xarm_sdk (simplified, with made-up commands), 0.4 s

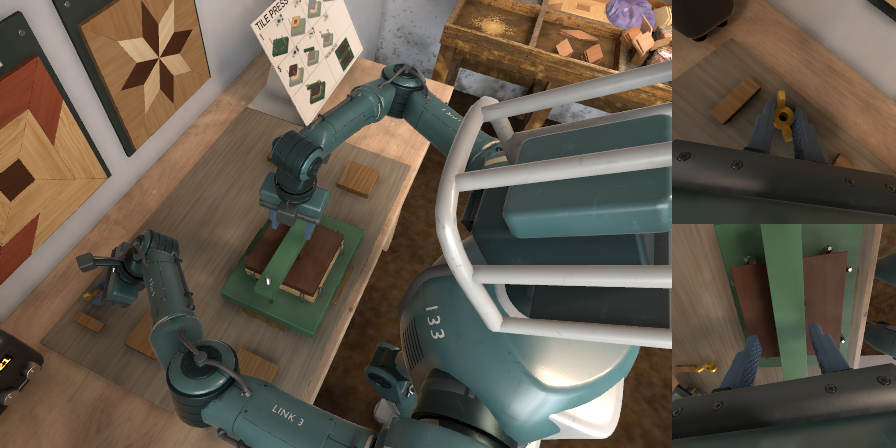R 405 -109 161, 8 -2 -100, -99 -12 -8, 56. L 718 125 33, 62 36 -70, 50 -87 0, 21. Base. Camera 173 300 848, 19 -54 -82, -91 -41 6
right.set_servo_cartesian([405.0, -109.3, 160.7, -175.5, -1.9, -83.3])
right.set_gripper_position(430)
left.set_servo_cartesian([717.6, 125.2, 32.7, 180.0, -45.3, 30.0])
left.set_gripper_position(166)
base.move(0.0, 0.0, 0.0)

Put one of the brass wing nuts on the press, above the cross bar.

right.set_servo_cartesian([431.3, -109.5, 167.9, -167.7, -11.3, -58.8])
right.set_gripper_position(407)
left.set_servo_cartesian([716.6, 124.2, 34.7, 179.9, -45.4, 30.1])
left.set_gripper_position(12)
base.move(0.1, 0.0, 0.0)
